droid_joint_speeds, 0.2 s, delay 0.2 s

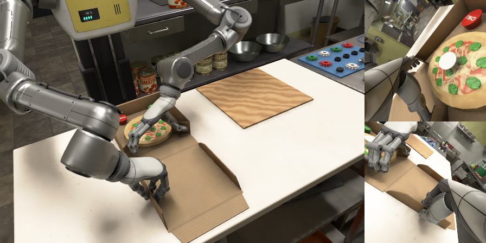R joints 62 28 -54 56 98 -67 -64, 742 -106 28, 0 0 -100, 0 100 0, 0, tips 17 38 133, 25 51 134, 4 52 134, -12 52 131. L joints 49 39 -74 112 39 -45 -1, 570 -4 20, 31 0 -95, -10 99 -4, 104, tips 6 39 115, 24 -142 112, 7 -143 112, -11 -143 109. Torso joints 801. Base. Camera 1192 -208 579, -73 34 -60, 47 88 -8

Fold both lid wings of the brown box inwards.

[0.00, -0.01, 0.00, -0.02, 0.00, 0.00, -0.01, 1.00, 0.000, 0.000, 0.000, 0.000, 0.000, 0.000, 0.000, 0.000, 0.000, 0.000, 0.000, 0.000, -0.10, -0.01, -0.01, 0.17, -0.16, -0.11, 0.10, 0.00, 0.000, 0.005, -0.005, 0.000, 0.000, 0.000, 0.000, 0.000, 0.000, 0.000, 0.000, 0.000, 0.000, 0.000, 0.000, 0.00]
